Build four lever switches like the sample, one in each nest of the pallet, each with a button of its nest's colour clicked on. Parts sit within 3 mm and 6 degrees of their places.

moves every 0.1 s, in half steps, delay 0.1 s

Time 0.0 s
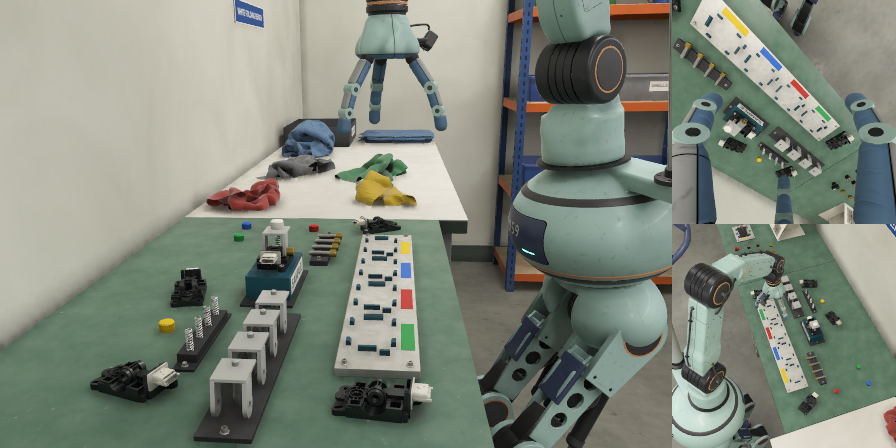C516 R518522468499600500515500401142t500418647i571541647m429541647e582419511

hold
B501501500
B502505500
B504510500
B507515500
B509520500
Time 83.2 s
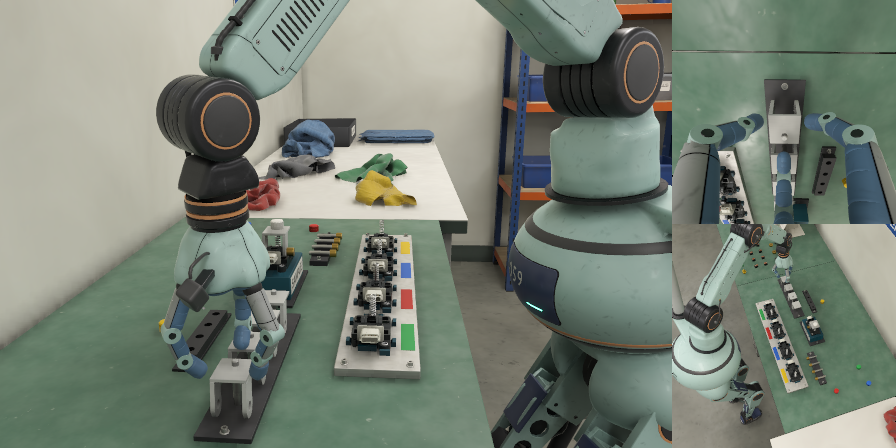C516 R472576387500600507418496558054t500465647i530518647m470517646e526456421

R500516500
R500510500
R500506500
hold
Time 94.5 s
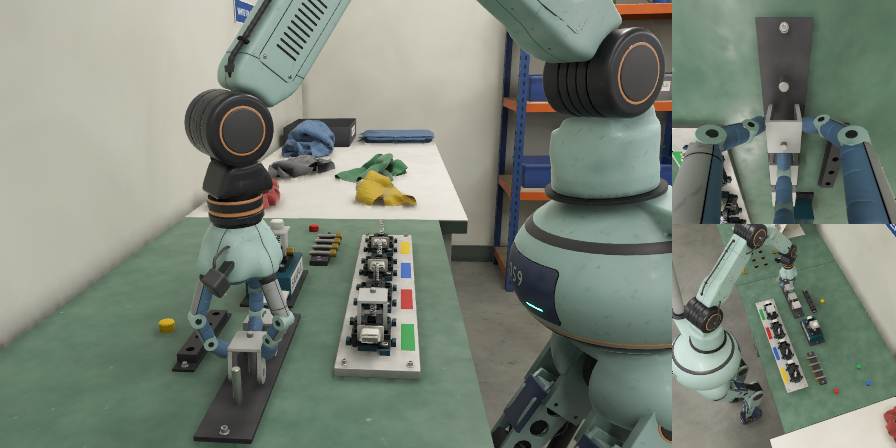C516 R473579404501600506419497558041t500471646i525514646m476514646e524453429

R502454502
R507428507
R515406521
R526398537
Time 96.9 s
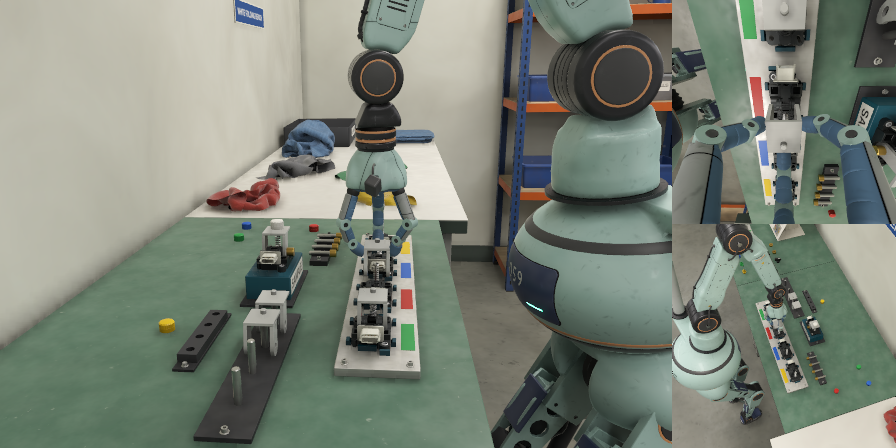C516 R514569462501600504419498559041t500471646i525514646m476514646e547426459

hold
R498502502
R498506502500500502500
R498510502500502502500
R500512500
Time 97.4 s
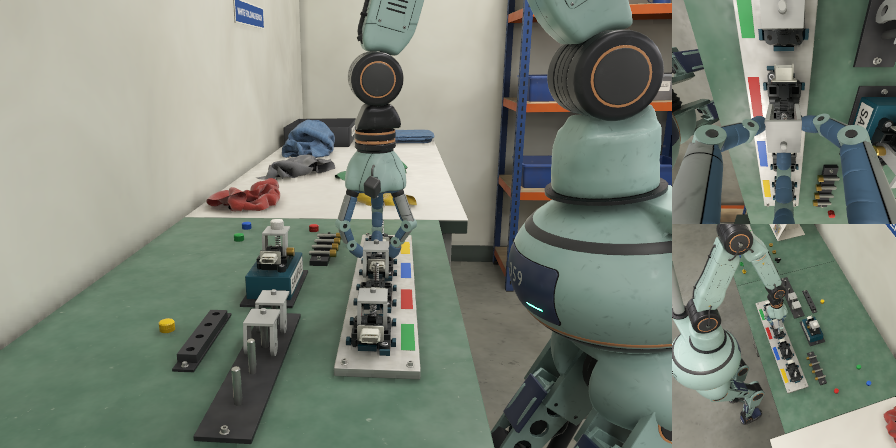C516 R514570463500600504419498559041t500470646i525514646m476514646e546426459

R500512500
R500510500
R500510500
R500512500
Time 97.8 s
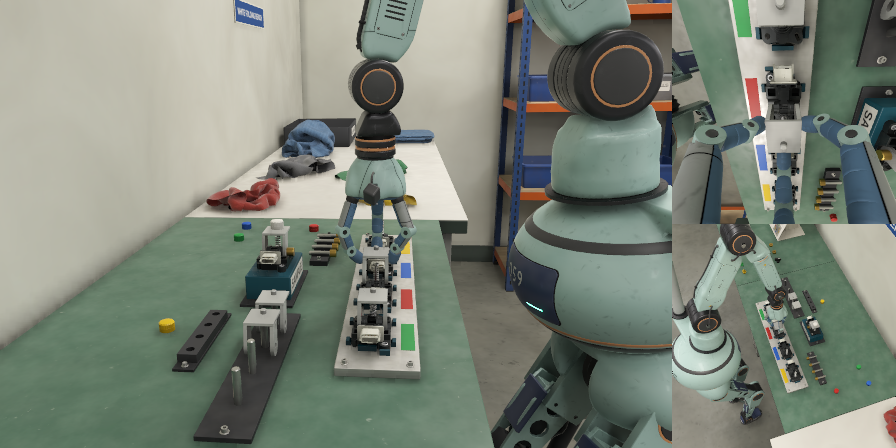C516 R514572463500600504420498560041t500470646i525514646m476514646e544428459

R500512500
R498510500
R500510500m511492496
R500510500
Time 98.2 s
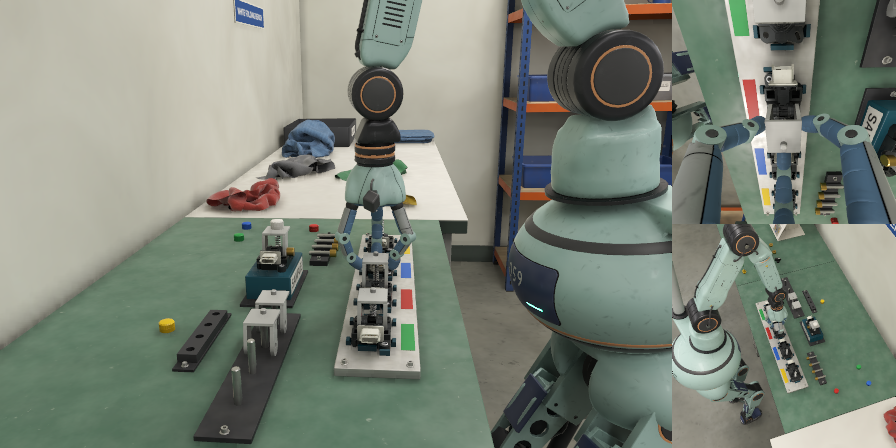C516 R513575463500600504420498560041t500470646i525514646m476514646e541429459

R500508500
R500506500
hold
R500502500
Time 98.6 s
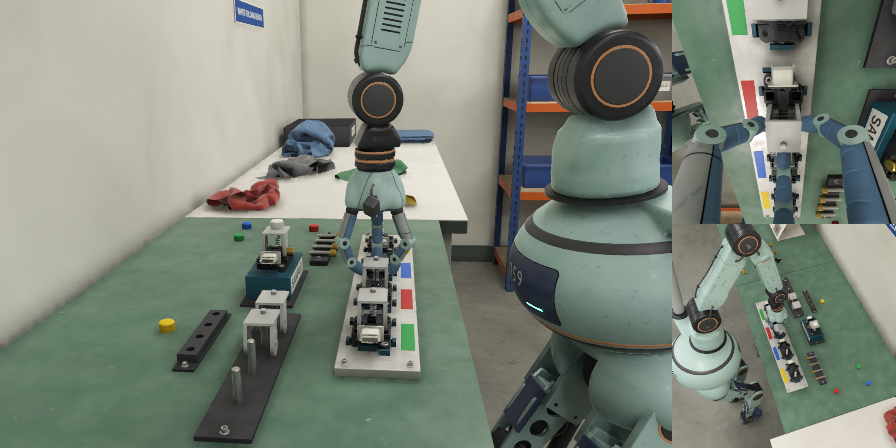C516 R514576463500600504420498560041t500470646i525514646m476513646e539431459

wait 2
Rt500510497i490491496m509493496
Rt500505498i495496498m504497498
Rt500499500i501500500m499500500
Rt500497500i502501500m498501500
Rt500496500i504502500m496502500
Rt500495500i505503500m493504500
Ri504503500m494504500
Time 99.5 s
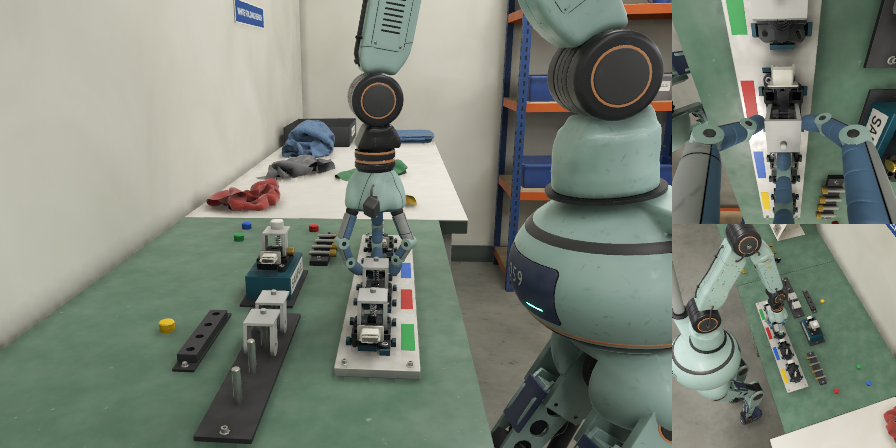C516 R514577463500600504420498559046t500467646i527515646m474514646e539431459

Rt500498500
Rm499501500
hold
hold
R500496500
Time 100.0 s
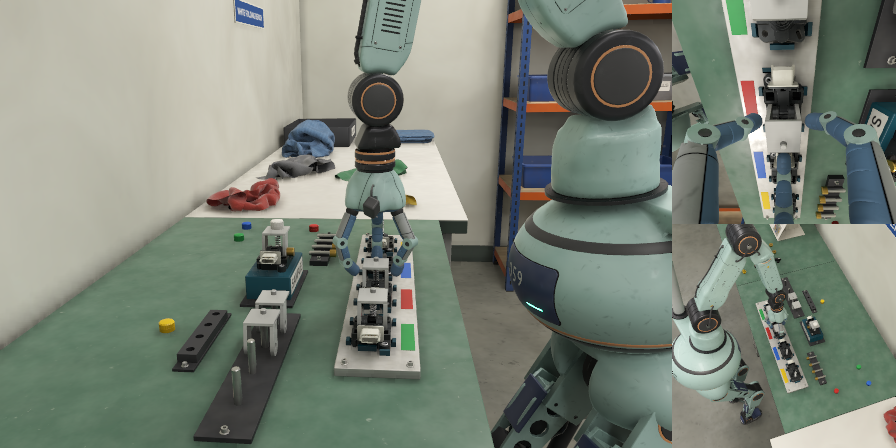C516 R514577463500600504420498559056t500464646i531518646m469518646e539431459

R500488500i499500500
R497468495t500504499i495497499m505497499
R490450488t500500501i499500500m501500500
R473442471t500504500i495497499m505497499
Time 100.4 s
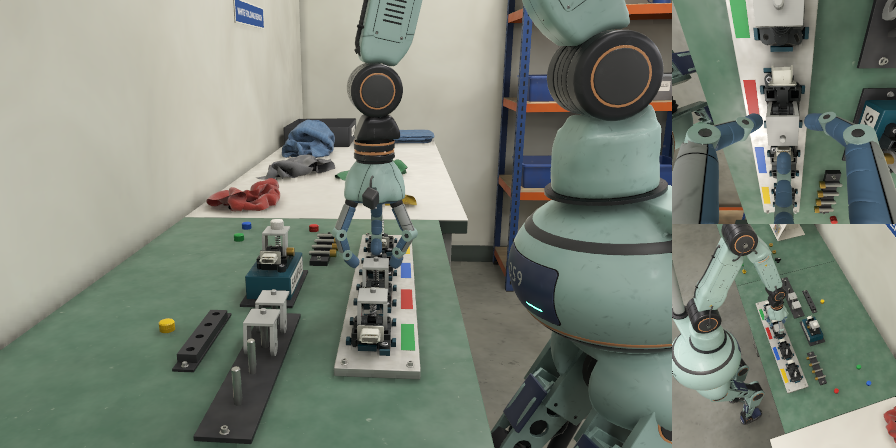C516 R513572462500600504420498559052t500465646i529517646m470517646e542429459

R452446451t500499501i502501501m499501501
R435462432500498498500
R427478420502498498500
R425490418i501501500
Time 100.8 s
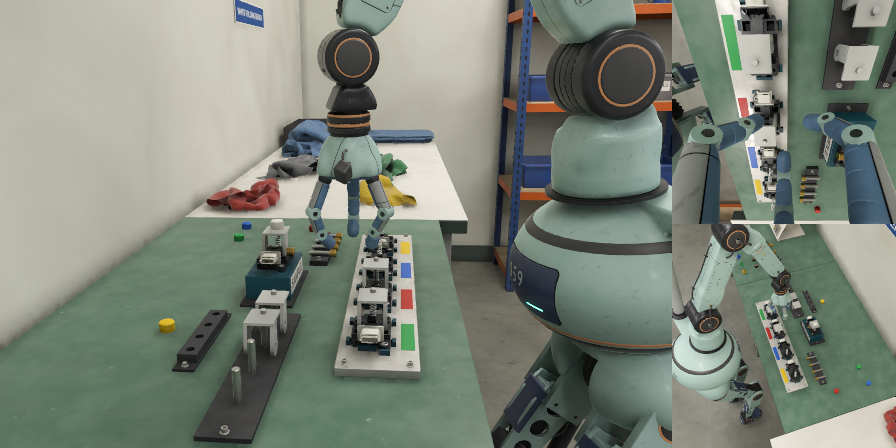C516 R502562450501600505419498559053t500465647i530517647m471517647e548425455

R423498418
R423508418500498500500
R425516420
R431528427
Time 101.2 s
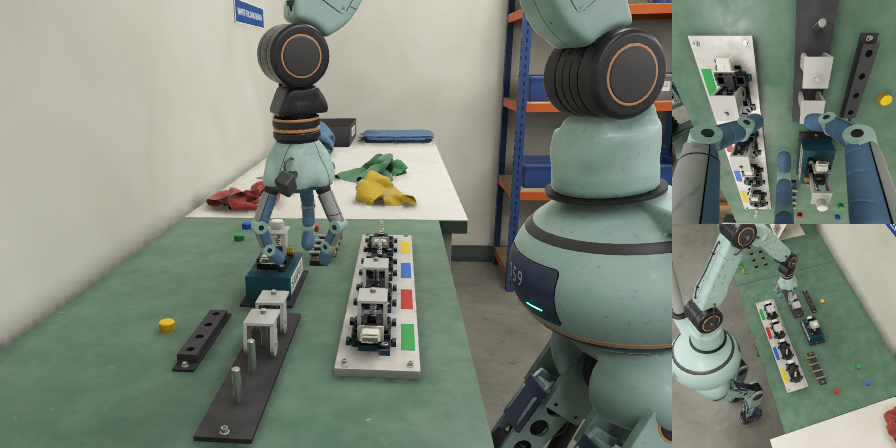C516 R486562432501600506419497558054t500465647i530517647m470517647e540432447

R445540442500500502500
R462544459
R479540478
R492528490
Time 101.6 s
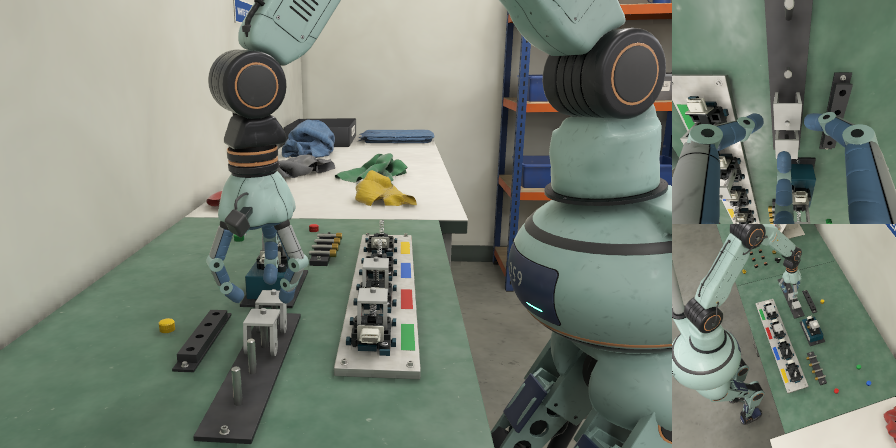C516 R475570421501600506419497558054t500465647i530517647m470517647e530442439

R498514500500500500500
R500506502
hold
hold
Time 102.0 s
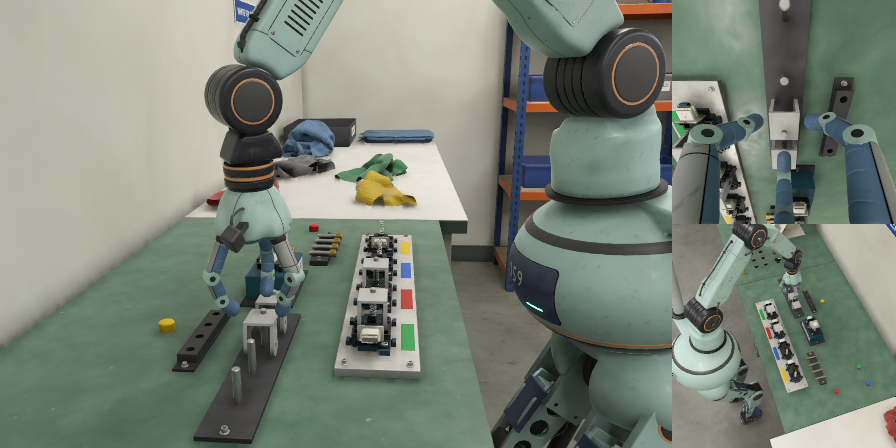C516 R475573420501600506419497558054t500465647i530517647m470517647e527445438

R500500500
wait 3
R500510500
R500520500
R500524500
R500522500
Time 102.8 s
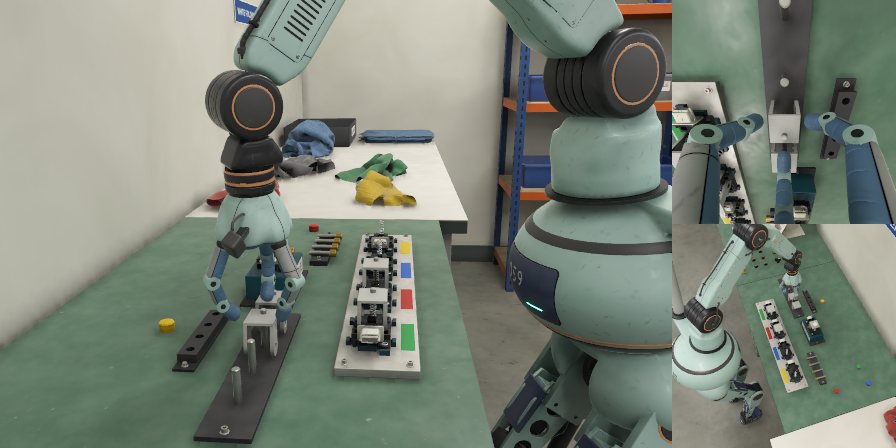C516 R475575420501600506419497558054t500465647i530517647m470517647e526447437

R502518502
R500510502
R500504500
hold
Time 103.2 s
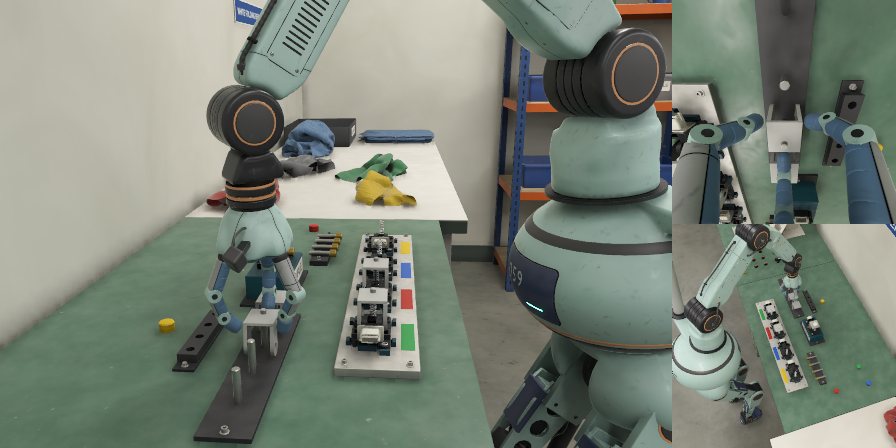C516 R475579420501600506419497558054t500465647i530517647m470517647e525449437

hold
Rt500506500i496498500m505497500
hold
Rt500506500i496498500
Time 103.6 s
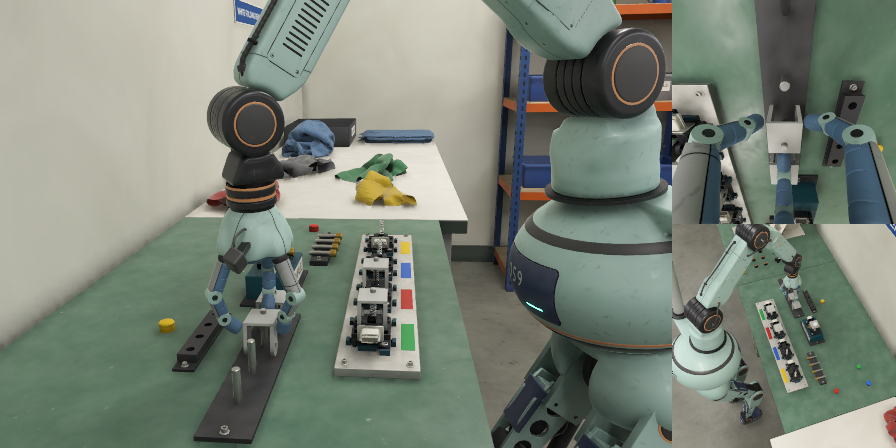C516 R475579420501600506419497558050t500467647i529517647m472516647e524449437

Rt500505500i496497500m504497500
Rt500503499i497498499m503498499
Rt500507497i492495497m509495496
Rt500511496i487492495m514492494
Rt500512496i486492494m515492494
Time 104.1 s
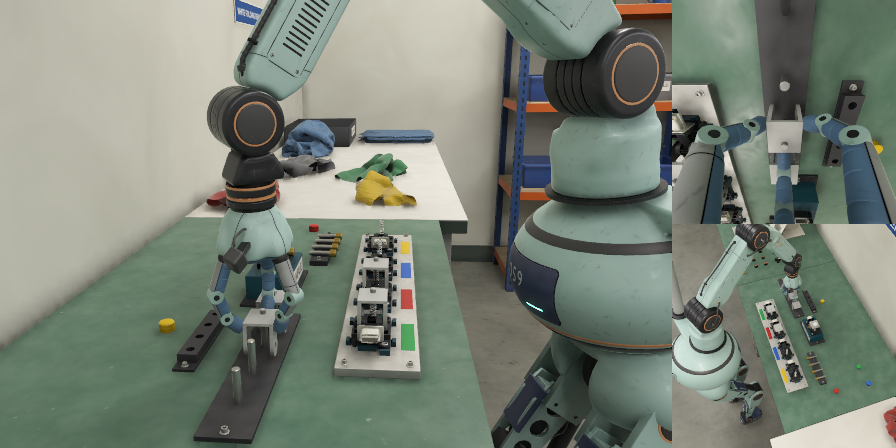C516 R475579420501600506419497558042t500471647i526515647m475514646e524449437

Rt500511496i486492494
Rm513492495
hold
hold
R500494500
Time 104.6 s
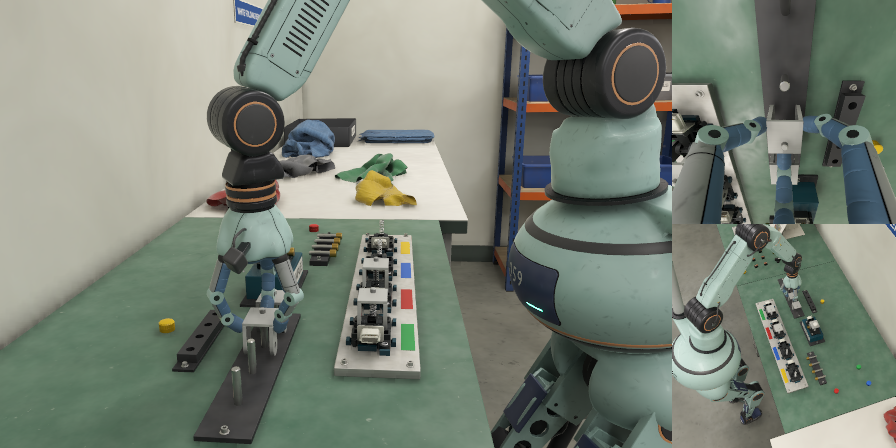C516 R475579420501600506419497558041t500472646i526515646m476514646e524449437

R500482500
R500456502
R503430507
R513416520
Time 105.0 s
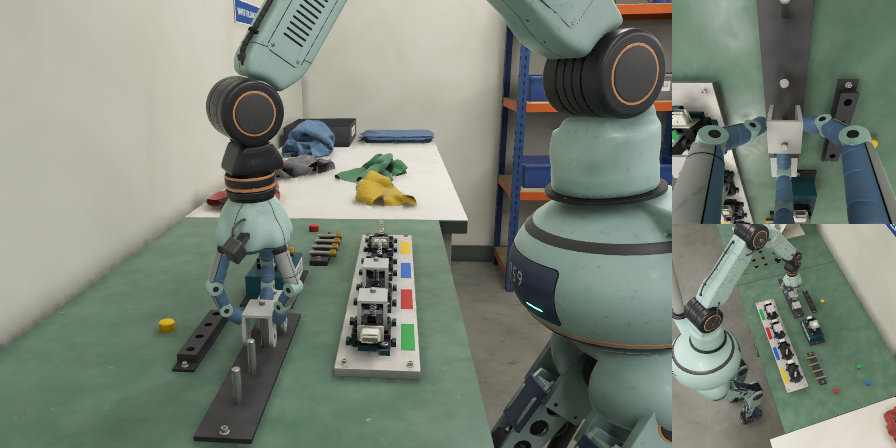C516 R475574420501600506419497558041t500472646i526515646m476514646e527446438

R522418536
R534442559
R547470581498500500500
R555490595
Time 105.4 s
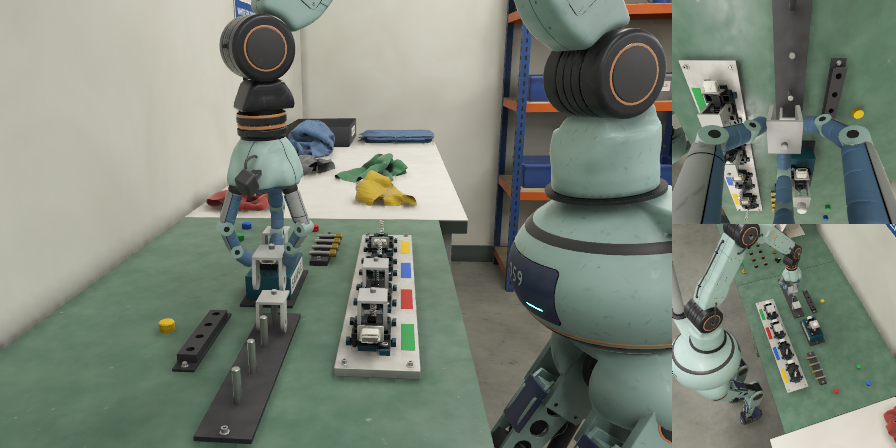C516 R479558428500600506419497558041t500472646i526515646m476514646e537434444

R559496604
R562500608
R563500606500500500500
R563500606
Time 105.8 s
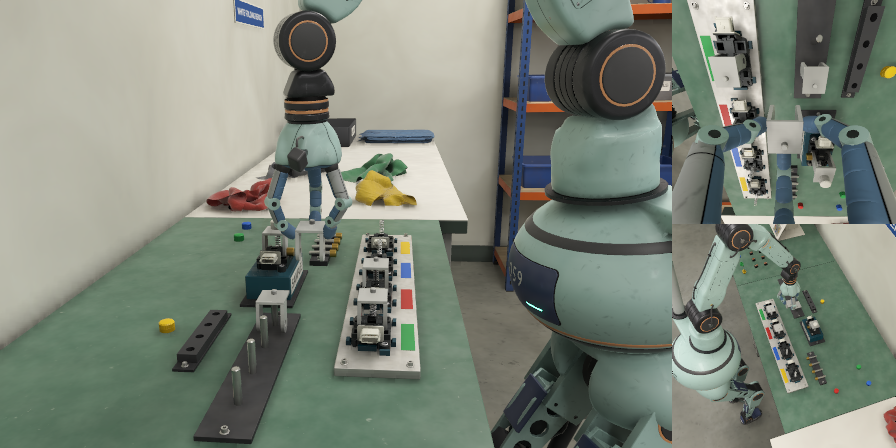C516 R492557451500600505419497558041t500472646i526515646m476514646e546427454

R564500609
R564504611
R562510608500502500500
R556522599i487491495m513494495
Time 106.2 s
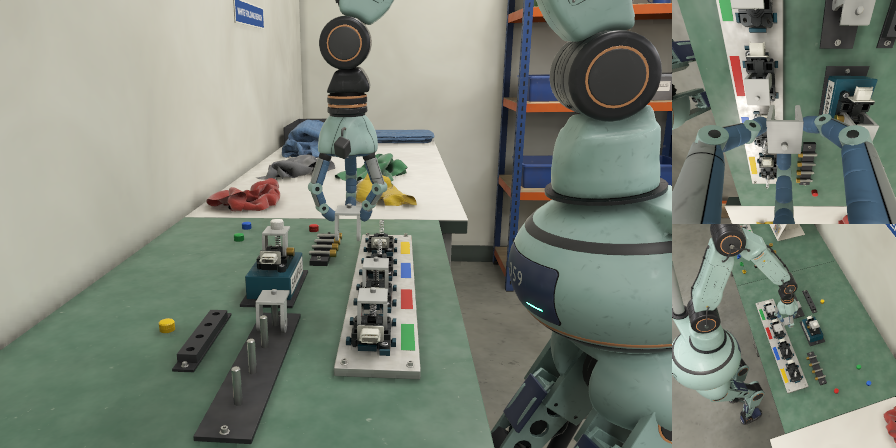C516 R505557474500600504419498558041t500472646i526515646m476514646e553423463

R550536588
R536546563
R520546536
R509534518
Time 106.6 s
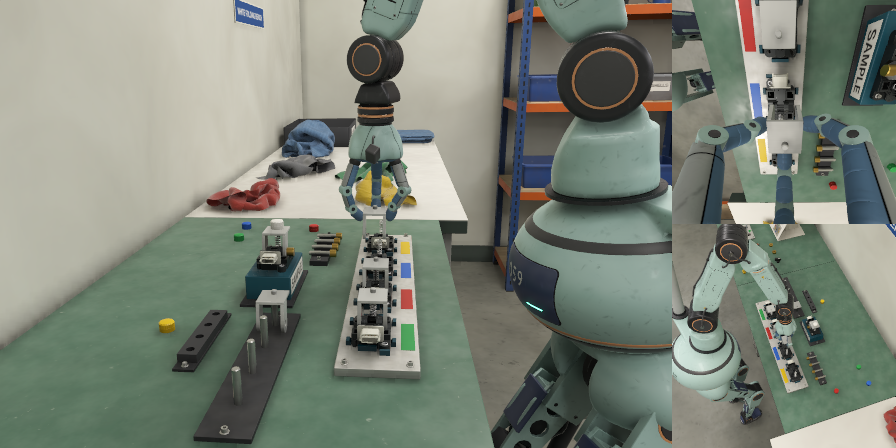C516 R516564492500600503419498559041t500472646i526515646m477514646e551424471

R501516506
R500506500
R498502500
hold
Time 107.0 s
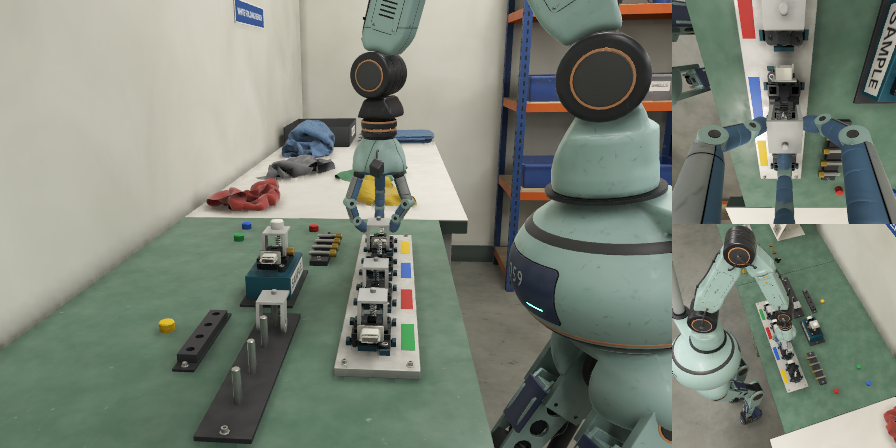C516 R517569495500600504419498559041t500472646i526515646m477515646e547427474

hold
hold
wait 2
R502502500498500500500
R504508501494500501500m512492495
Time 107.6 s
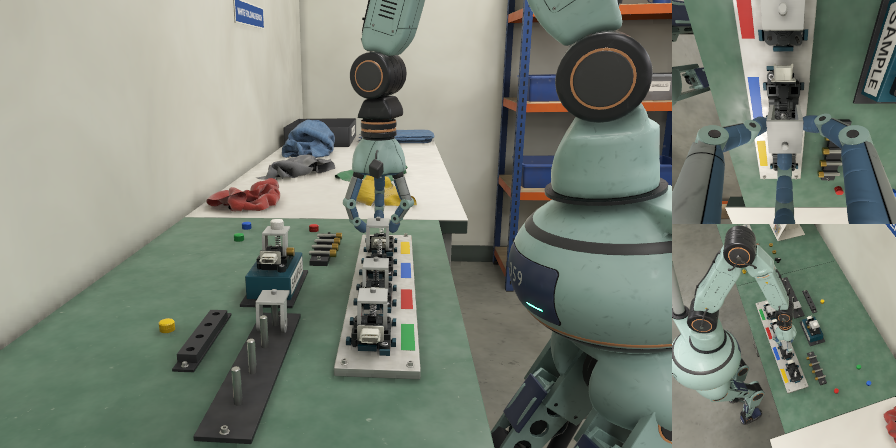C516 R517569495500600504419498559041t500472646i526515646m477515646e547427474

R504510503492502501500
R502510502496500501500
R500510500
R500512498500500500500
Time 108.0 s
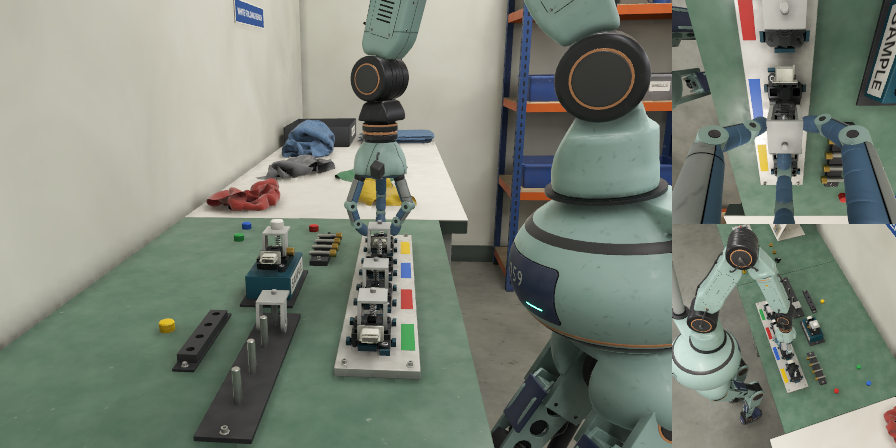C516 R517571495500600500419500559041t500472646i526515646m476514646e546428476

R500512500
R500512500
R500510500
R502510500
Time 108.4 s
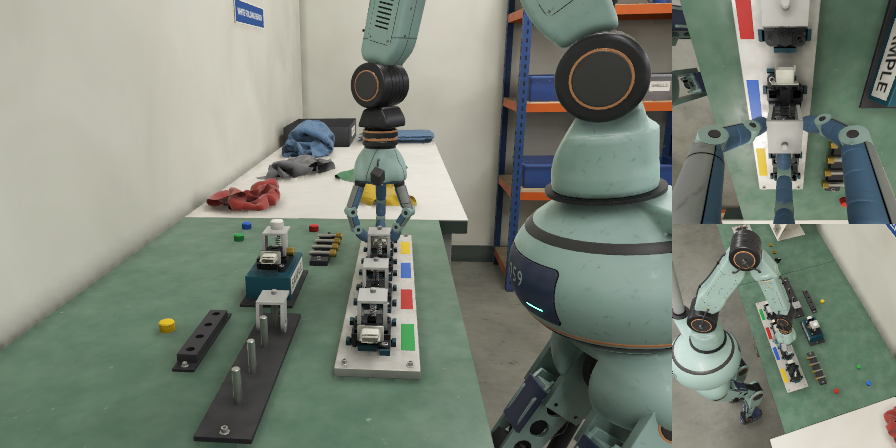C516 R517573495500600500419500559041t500472646i526515646m476514646e543430477

R500510500
R500510500
R500508500
R500506500
